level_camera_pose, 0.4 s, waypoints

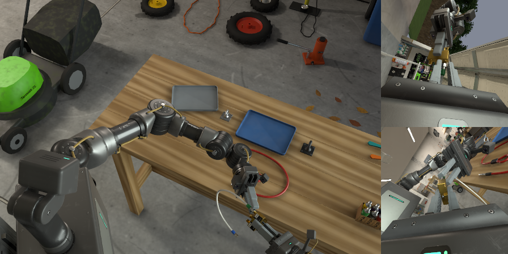R 194 1077 442, -67 0 75, 57 64 51, 16. L 183 1065 488, 13 -16 -98, 22 -96 18, 15. Camera 2046, -1 80 60, 100 1 0
R549769361433500575557564551016 L546766372513484402522404518015

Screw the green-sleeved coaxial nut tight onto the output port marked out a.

R549769360433500575557564551000 L546766372513485402520404517009
